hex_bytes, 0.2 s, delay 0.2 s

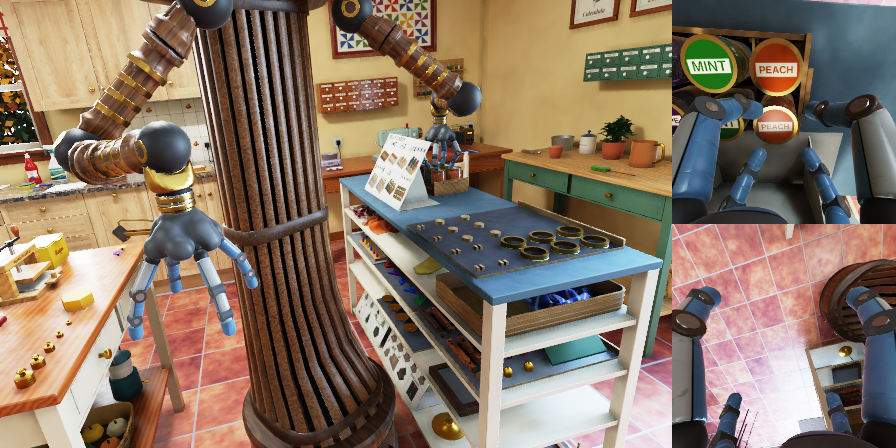R -280 349 634, 0 100 0, 73 0 68, 195, tips 0 -110 179, 109 0 179, 0 109 179, -109 0 179. L 436 369 1769, 0 100 0, 88 0 -47, 78, tips 0 49 179, 49 0 178, 0 -49 179, -49 0 179. Base. Camera 505, -3 33 94, 100 9 0

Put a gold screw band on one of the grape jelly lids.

7FD7F98048008008000008008008008008008008008008008008008005F99D87F77FC7F883098C800800800800800800800800800800800800800800800
